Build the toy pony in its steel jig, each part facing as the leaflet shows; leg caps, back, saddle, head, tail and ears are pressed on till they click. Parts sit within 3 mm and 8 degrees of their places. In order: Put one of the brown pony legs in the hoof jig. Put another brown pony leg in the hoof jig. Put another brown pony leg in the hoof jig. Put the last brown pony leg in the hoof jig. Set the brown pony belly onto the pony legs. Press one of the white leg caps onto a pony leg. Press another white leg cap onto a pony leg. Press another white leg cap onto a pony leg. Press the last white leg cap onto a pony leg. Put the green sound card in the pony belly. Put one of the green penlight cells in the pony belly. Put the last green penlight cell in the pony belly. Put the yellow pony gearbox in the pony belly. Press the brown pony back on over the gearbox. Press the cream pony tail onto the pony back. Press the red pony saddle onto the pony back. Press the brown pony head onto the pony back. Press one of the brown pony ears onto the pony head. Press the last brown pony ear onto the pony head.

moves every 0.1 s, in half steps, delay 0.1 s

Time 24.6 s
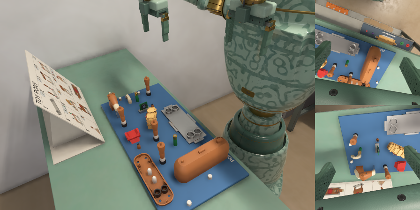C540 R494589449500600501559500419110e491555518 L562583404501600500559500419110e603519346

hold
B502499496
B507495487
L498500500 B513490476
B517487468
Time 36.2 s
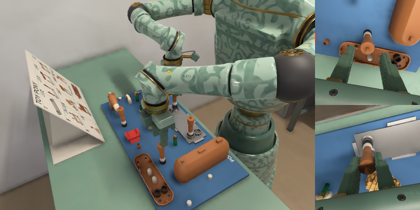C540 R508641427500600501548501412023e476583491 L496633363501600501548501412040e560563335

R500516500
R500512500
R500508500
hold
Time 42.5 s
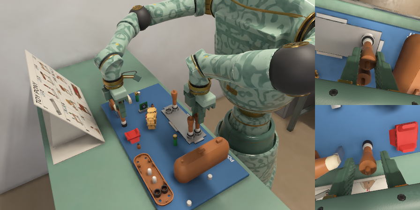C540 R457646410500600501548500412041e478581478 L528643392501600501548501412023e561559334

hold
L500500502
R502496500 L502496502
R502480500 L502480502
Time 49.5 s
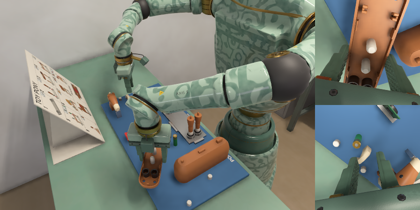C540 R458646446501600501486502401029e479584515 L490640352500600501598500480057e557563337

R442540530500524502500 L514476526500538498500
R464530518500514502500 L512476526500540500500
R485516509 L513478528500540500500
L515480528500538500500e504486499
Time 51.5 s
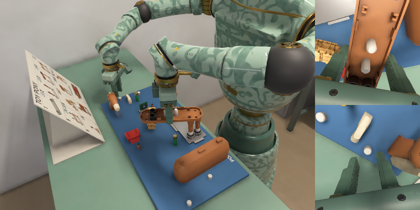C540 R447654452500600501472501404029e479587515 L504627383501600501497501400057e558560337

L516494534502538500500
L516496534500538500500
L516496534500540500500
L516496534500540500500
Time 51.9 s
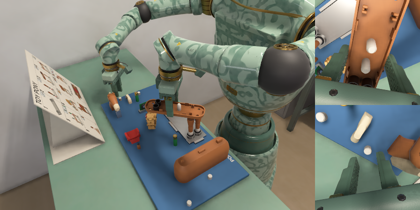C540 R447654452500600501472501404029e479587515 L507627391501600501465501406057e555562339

L516496534500538500500
L516498534500538500500
L517498532500538500500
L516498534500540500500
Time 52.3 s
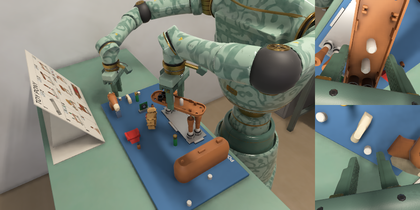C540 R447654452500600501472501404029e479587515 L510626398501600501440501420057e553563341

L516500534500540500500
L515504532500538500500
L515506530500536500500
L512510526500532500500
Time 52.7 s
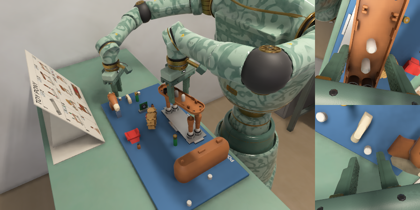C540 R447654452500600501472501404029e479587515 L513627404501600501422501437057e551565344

L509514517500522500500
L506516509500512500500
L503510504
L500504502500502502500
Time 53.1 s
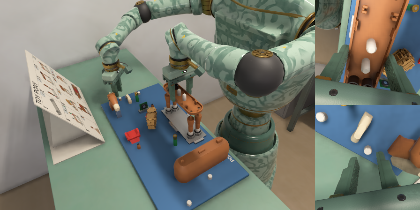C540 R447654452500600501472501404029e479587515 L515630408501600500412501452057e549568345

hold
L502498500
L502500500
L500510500
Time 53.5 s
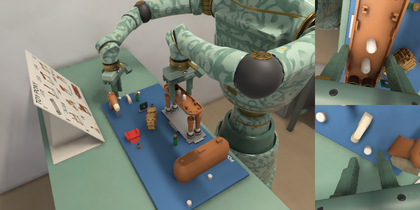C540 R447654452500600501472501404029e479587515 L515630408500600501412501452057e549569345

L500520502500500498500
L500522502
L500518500
L500516500
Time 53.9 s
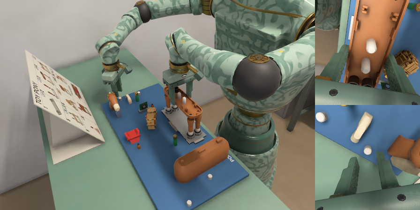C540 R447654452500600501472501404029e479587515 L514634408502600500412502453057e549572346

L502514500
L502508502
hold
hold
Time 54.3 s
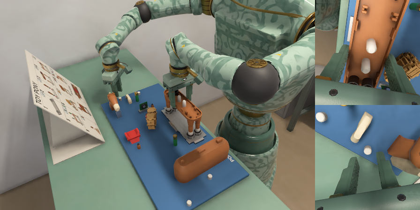C540 R447654452500600501472501404029e479587515 L515637408501600500412501452057e549573346

L500500500
hold
R502504500
R502518498
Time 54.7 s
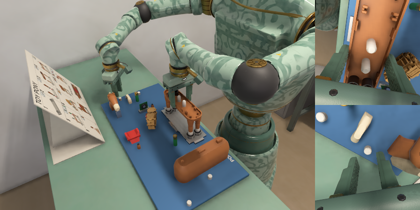C540 R447655452500600501472501404029e479587515 L514637408501600500412501452057e549573346

R502530498
R502532500
R500524500
R500512500
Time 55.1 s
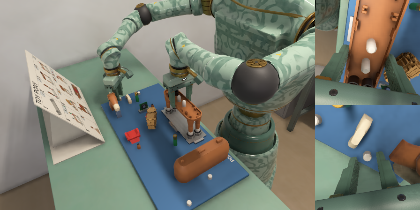C540 R447661452500600502472502404029e479590514 L514637408501600500412501452057e549573346

hold
hold
R502498502500502500471 L502500500500500500514
L502500500500500500506
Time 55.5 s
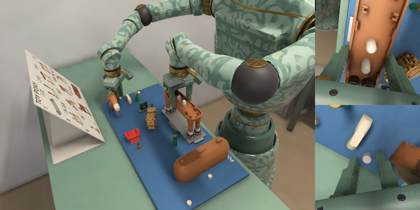C540 R447661452500600501471502404020e479591514 L515637408501600500412501452070e549573346

hold
hold
R500492500 L500492500
R502474498 L500472500
R511454494500506500500 L501454494
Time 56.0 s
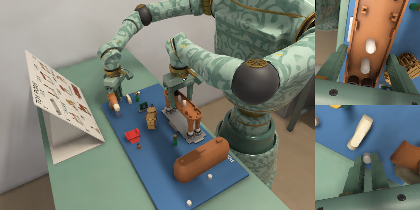C540 R447660452500600502471502404012e479589514 L515636408502600500412502452063e549571346

R534438484500520500500 L502444475
R556434472500530500500 L502450451500500500467
R573438464500534500500 L501472421e544494448
R582444458500534498500 L500494399e555514438
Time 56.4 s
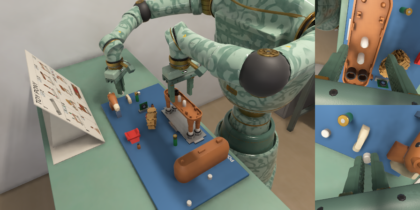C540 R455648447500600501457501410012e479585515 L515625401501600500412501453031e555566339

R588450455500536498500 L500512391e559530438
R592456454500536498500 L500522391500500500500e560530444
R594460454500536498500 L500530391
R593462452500536498500 L499532393
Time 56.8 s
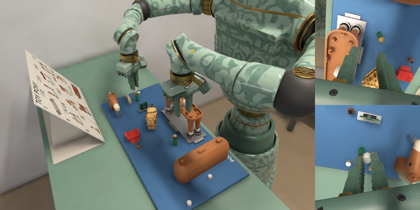C540 R471639439500600501437500422012e478584511 L515628381501600501412502453030e564571329

R596464454502536498500e495508442 L499536395
R592468454502536498500 L499538395
R586474457500532500500 L501538392
R571482464500526500500 L501540394
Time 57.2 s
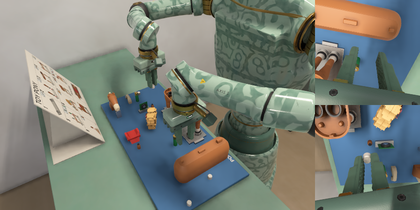C540 R492631428500600501417501444012e476585496 L514636356501600502412502453030e578579321

R549494476500516498500 L499542397
R528504487500508498500 L498544401
R513506496 L499546407
L500544423
